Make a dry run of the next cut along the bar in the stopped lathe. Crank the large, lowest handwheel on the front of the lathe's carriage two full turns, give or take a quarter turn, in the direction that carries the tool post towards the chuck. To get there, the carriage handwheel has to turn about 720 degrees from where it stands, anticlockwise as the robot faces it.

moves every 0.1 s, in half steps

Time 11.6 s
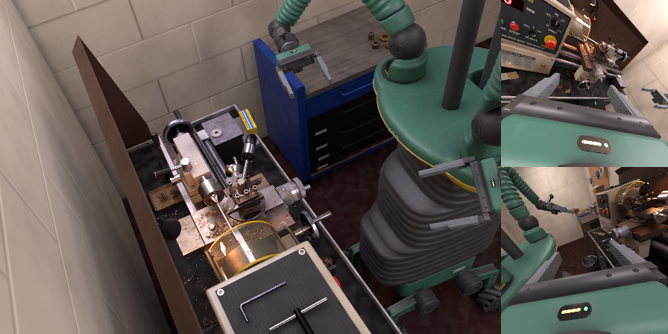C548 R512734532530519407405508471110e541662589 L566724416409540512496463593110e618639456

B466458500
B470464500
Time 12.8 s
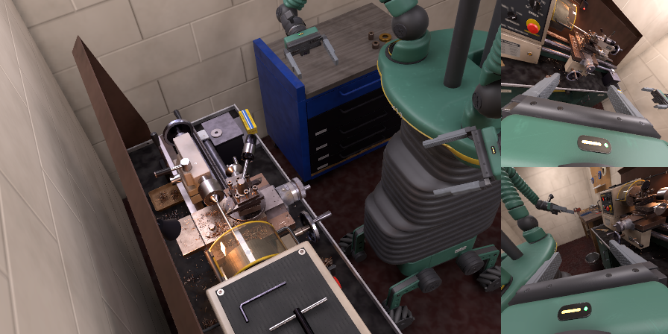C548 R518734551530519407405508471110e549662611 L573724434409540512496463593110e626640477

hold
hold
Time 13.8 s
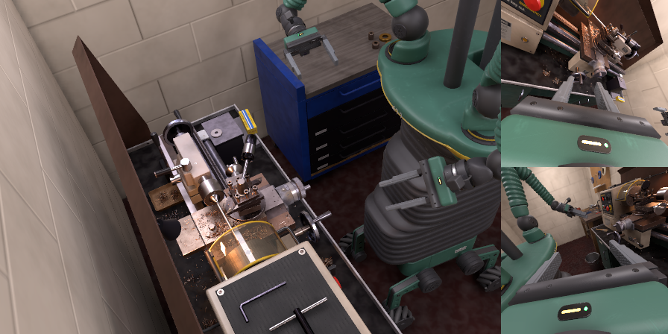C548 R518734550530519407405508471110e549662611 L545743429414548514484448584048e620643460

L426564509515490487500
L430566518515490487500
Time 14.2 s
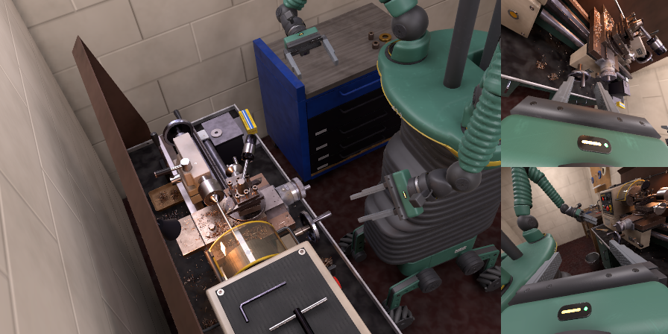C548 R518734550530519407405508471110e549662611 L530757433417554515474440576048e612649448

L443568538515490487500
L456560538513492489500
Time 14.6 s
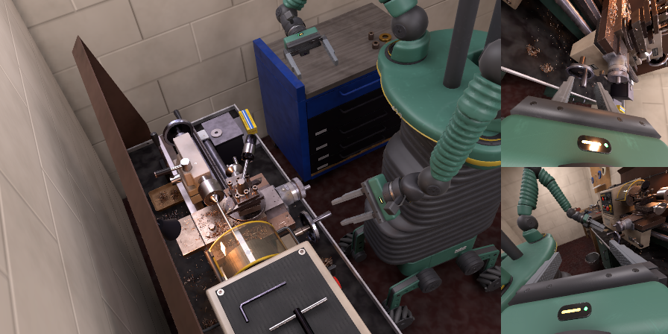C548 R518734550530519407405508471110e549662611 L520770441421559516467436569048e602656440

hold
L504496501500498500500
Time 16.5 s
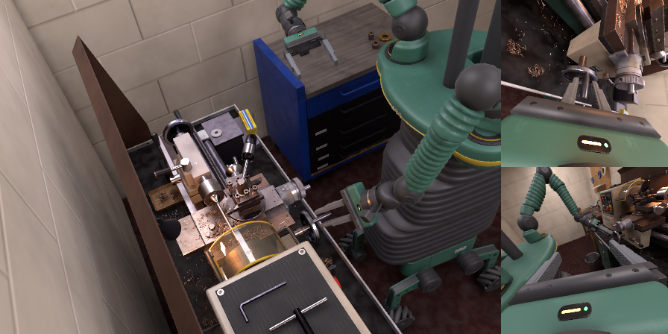C548 R518734550530519407405508471110e549662611 L508779443421559517467436569021e590666435

hold
L500500498
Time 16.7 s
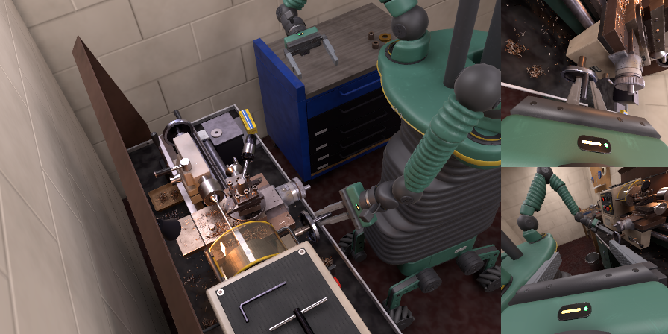C548 R518734550530519407405508471110e549662611 L508779444421559517467436569017e590666435

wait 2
L505504489
L511512480
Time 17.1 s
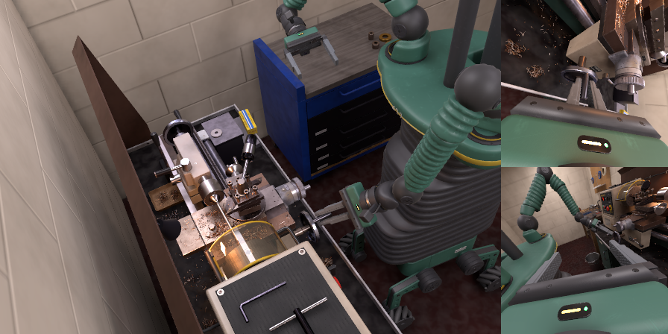C548 R518734550530519407405508471110e549662611 L508779444421559518468435569017e590666435

L516526467
L521546458e500536467
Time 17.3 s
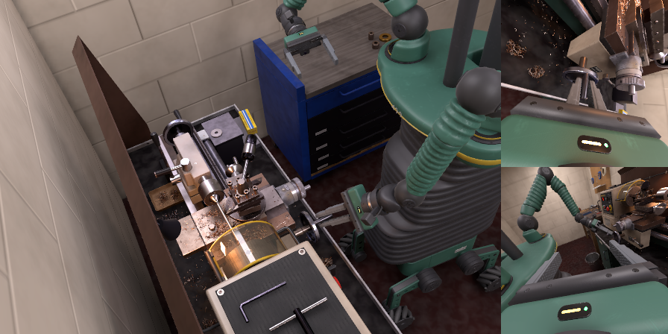C548 R518734551530519407405508471110e549662611 L509780442420557518468434568017e591668432

L516564467497498497500e490550465
L510574484e476556471
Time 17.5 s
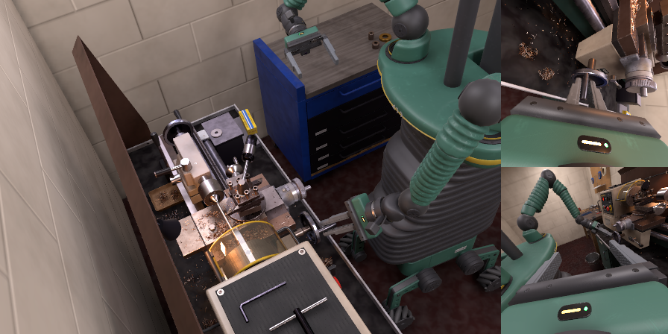C548 R519734551530519407405508471110e549662611 L510786438420558517468435568017e591673428

L499572506
L493566521
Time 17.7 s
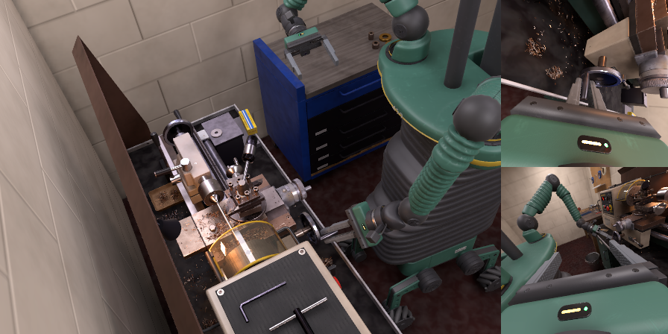C548 R518734550530519407405508471110e549662611 L511794437420558517467435568016e588679425

L485554537
L480548549
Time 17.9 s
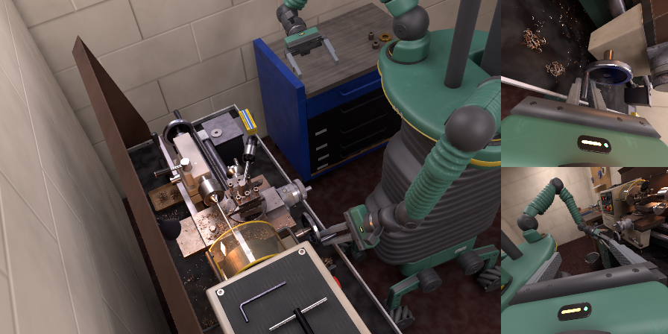C548 R519733550530519407405508471110e549662611 L509799440420557517468435569017e584685425

L475528558
L475510562
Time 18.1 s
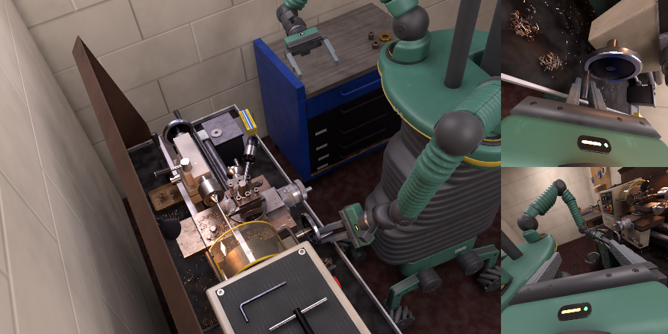C548 R518733550530519407405508471110e549662611 L507803445420558516467436569017e579687427

L475486558
L479466552
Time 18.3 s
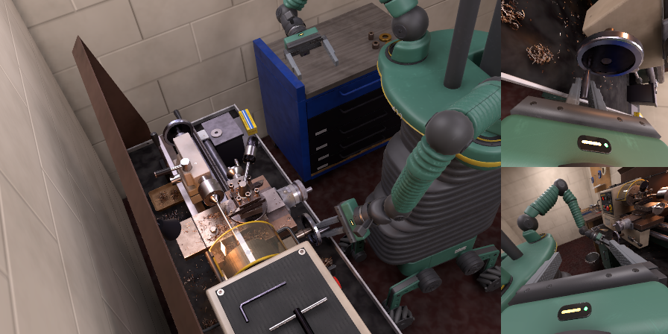C548 R518734549530519407405508471110e549662611 L504803450421558517467435569017e577688429

L484442541
L489424526
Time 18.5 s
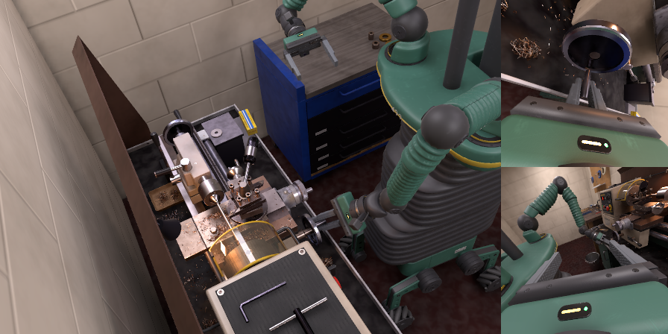C548 R518734549530519407405509471110e549661611 L502799454421559517466435568018e576684432

L501420504
L510420484
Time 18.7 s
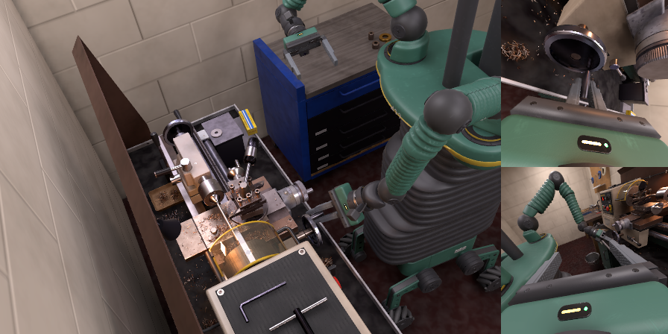C548 R518734550530519407405509471110e549661611 L502792455421559517467436569017e578677434

L519432464
L527442451
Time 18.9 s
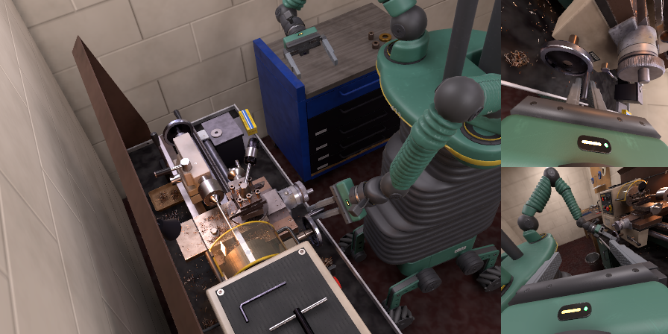C548 R518734551530519407405508471110e549661611 L503785453421559517467435569017e584671435

L532456438
L536474429
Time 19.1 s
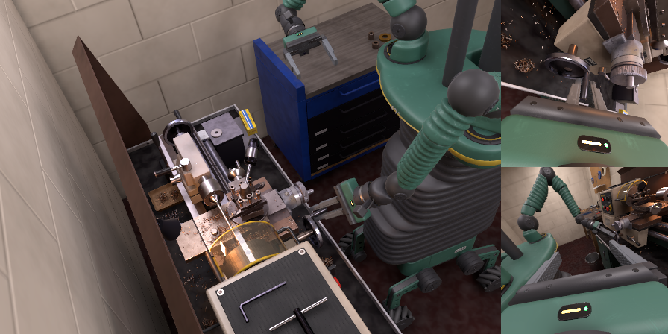C548 R518734551530519407405508471110e549661611 L505781448421558518468435569018e589668433

L537496425
L535518432
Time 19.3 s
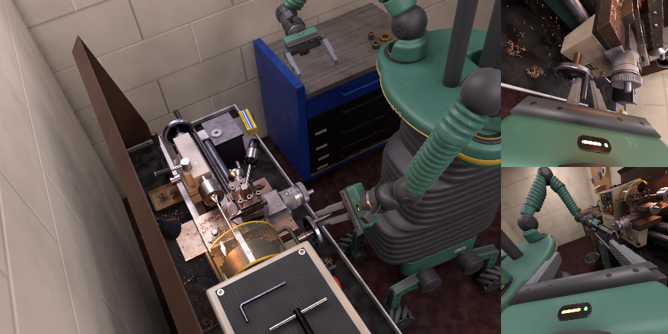C548 R518734551530519407405508471110e549661611 L508779442420558518468435569017e594668431

L531540440
L524560454
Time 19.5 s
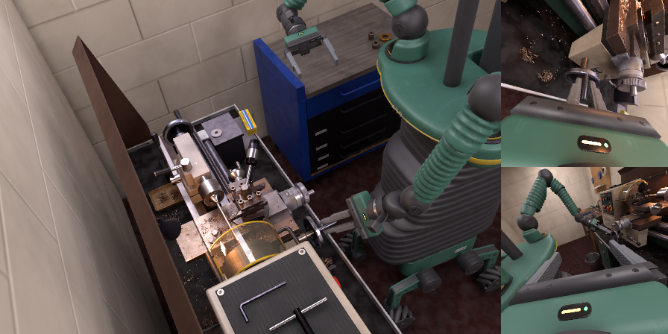C548 R518734551530519407405508471110e549661611 L511781436420557518468434569017e596670428

L514576477
L505576497
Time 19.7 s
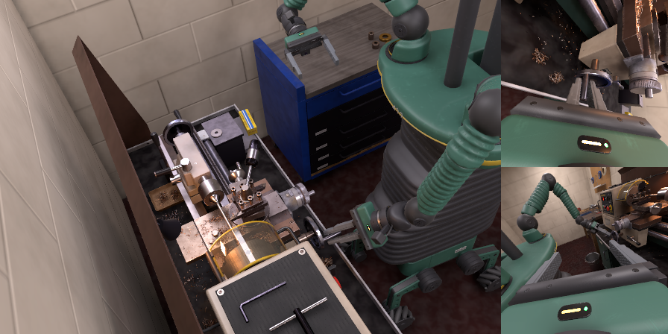C548 R519734550530519407405508471110e549662611 L513788432420557517468434568017e595676424

L495568519
L489558534
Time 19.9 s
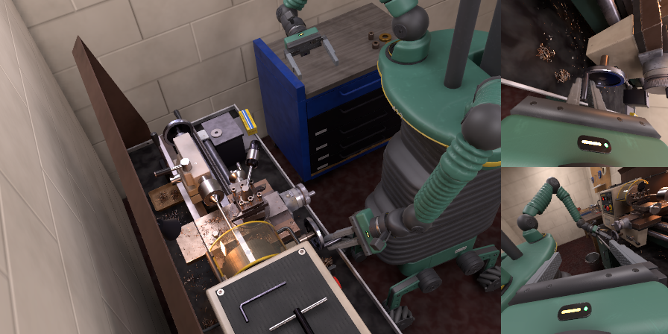C548 R518734550530519407405508471110e549662611 L512795433420558517467435568017e592681422

L482550547
L478540556
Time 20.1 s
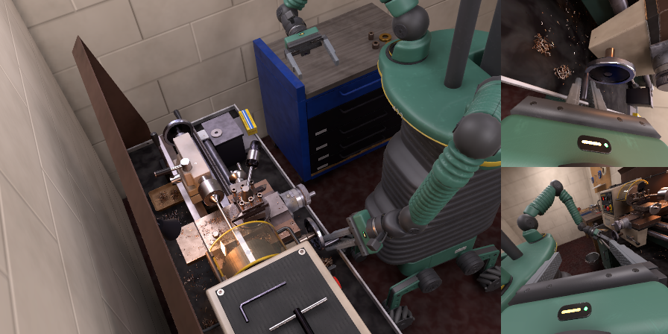C548 R519733550530519407405508471110e549662611 L510800437420558517467435569018e587686422

L476520562
L477500560
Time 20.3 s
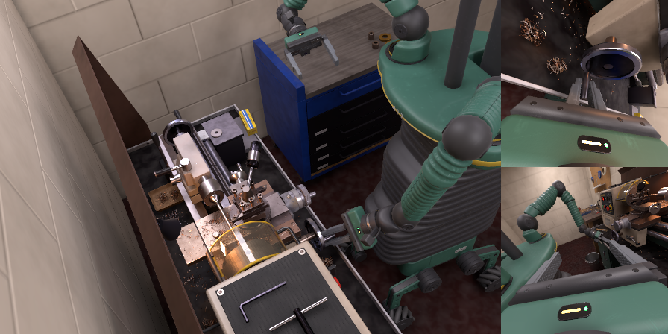C548 R518734550530519407405508471110e549662611 L508802442420558516467435569017e583688423

L478480556
L482462549
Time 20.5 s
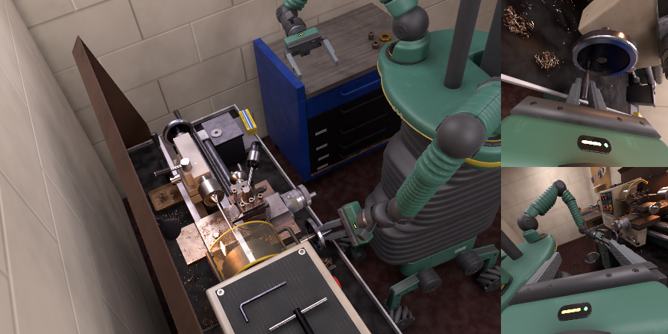C548 R518734549530519407405508471110e549662611 L506802446421558517467435569017e581687426

L487438536
L496422517
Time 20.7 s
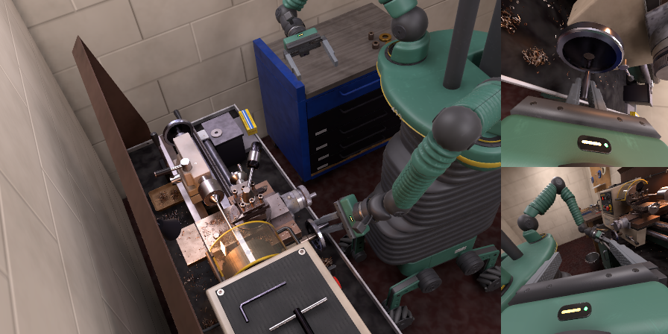C548 R518734549530519407405509471110e549662611 L504797450421559517466435568018e581682428

L507420496
L516428477
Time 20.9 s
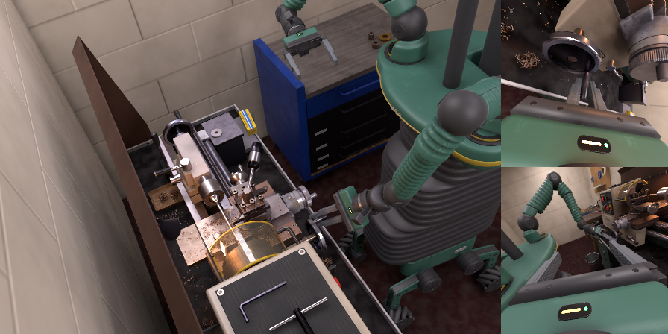C548 R518734550530519407405508471110e549661611 L504790450421559517467436569017e584676431

L525438459
L530448446
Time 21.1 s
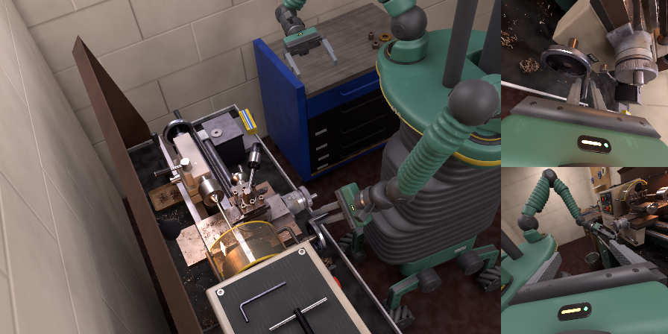C548 R517734551530519407405509471110e549661611 L506784447421559518467435569017e590671431

L534466436
L535482434
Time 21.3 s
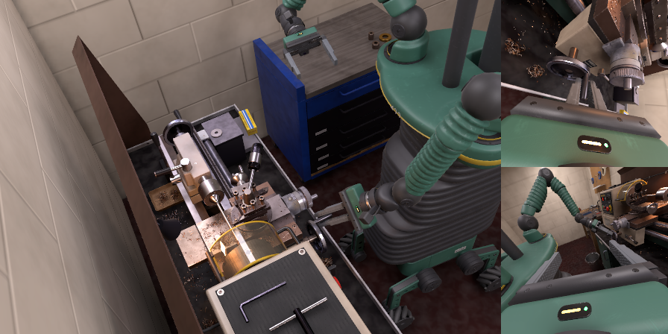C548 R518734551530519407405508471110e549661611 L508779442421558518468435569017e595668430

L530498446
L523508458
